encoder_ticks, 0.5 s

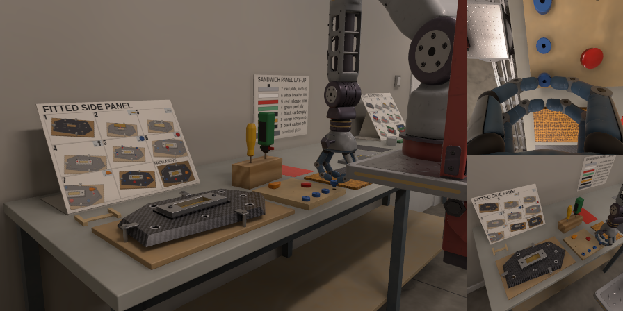R joints 23 42 140 -2 -2 -24, 515 -134 37, 1 0 -100, 100 5 1, 16, tips 18 -16 131, 18 15 131, -18 9 128, -18 -9 128. Torso joints 543. Camera -37 820 311, 71 -68 -18, -69 -72 0
2309,2521,3641,2021,2025,1778,16,18,-16,131,18,15,131,-18,9,128,-18,-9,128,543

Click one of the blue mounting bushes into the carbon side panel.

2148,2421,3690,2026,2075,1940,0,19,-9,128,18,4,126,-18,5,127,-18,-5,127,544
